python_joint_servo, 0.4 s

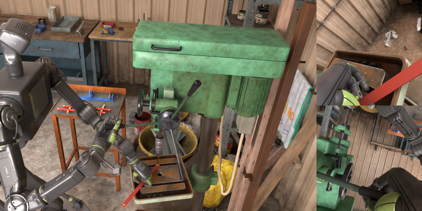R joints 18 32 -3 112 -61 58 -32, 471 -128 1163, 42 60 68, -13 78 -61, 0, tips 17 54 119, 20 61 125, 4 44 122, -13 49 121, -28 51 109. L joints 38 -2 -51 51 14 -46 19, 562 -31 695, 1 5 -100, -90 44 1, 13, tips 17 -27 106, 17 -67 107, 6 -44 74, -10 -40 66, -22 -39 60. Torso joints 446. Base. Camera 634 -1088 1864, -1 84 -54, 100 4 4
right.servo_j([0.310, 0.557, -0.060, 1.952, -1.068, 1.008, -0.559])
right.gripper.move(0.000)
right.move_thumb(0.017, 0.054, 0.119)
right.move_index(0.020, 0.061, 0.125)
right.move_middle(0.004, 0.044, 0.122)
right.move_ring(-0.013, 0.049, 0.121)
right.move_little(-0.028, 0.051, 0.109)
left.servo_j([0.662, -0.030, -0.891, 0.898, 0.244, -0.795, 0.332])
left.gripper.move(0.013)
left.move_thumb(0.017, -0.027, 0.106)
left.move_index(0.017, -0.067, 0.107)
left.move_middle(0.006, -0.044, 0.074)
left.move_ring(-0.010, -0.040, 0.066)
left.move_little(-0.022, -0.039, 0.060)
torso.move(0.446)
base.move(0.000, 0.000, 0.000)

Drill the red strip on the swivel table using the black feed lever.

right.servo_j([0.252, 0.440, -0.030, 1.794, -1.031, 1.169, -0.998])
right.move_thumb(0.020, 0.074, 0.106)
right.move_index(0.020, 0.040, 0.117)
right.move_middle(0.005, 0.042, 0.121)
right.move_ring(-0.012, 0.048, 0.121)
left.servo_j([0.664, -0.034, -0.892, 0.896, 0.245, -0.793, 0.332])
left.gripper.move(0.015)
left.move_thumb(0.017, -0.027, 0.107)
left.move_index(0.017, -0.070, 0.108)
left.move_little(-0.021, -0.039, 0.060)
